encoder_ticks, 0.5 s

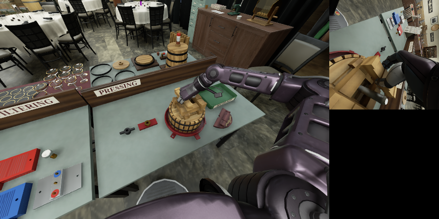R joints 93 68 -102 106 110 -51 -78, 478 -220 1025, 40 -7 -92, -15 98 -13, 26, tips 13 16 105, 20 55 105, 6 55 106, -8 34 48, -18 34 44. Torso joints 732. Base. Head -14 52. Camera 124 -22 1447, 60 -15 -78, -25 -97 0
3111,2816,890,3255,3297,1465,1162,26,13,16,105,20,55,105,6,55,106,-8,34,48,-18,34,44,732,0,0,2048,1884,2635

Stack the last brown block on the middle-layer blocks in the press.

3098,2816,888,3255,3288,1478,1159,12,15,41,98,19,45,101,4,40,99,-8,35,47,-18,35,43,732,0,0,2048,1885,2635
